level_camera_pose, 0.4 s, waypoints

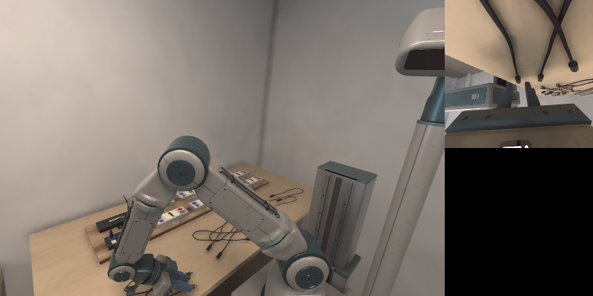R -85 617 515, 70 64 30, -39 0 92, 26. Base. Camera 646, 1 30 96, 100 -4 0
R479654379570564530461500592026 B500500500

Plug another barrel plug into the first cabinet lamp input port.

R479658379
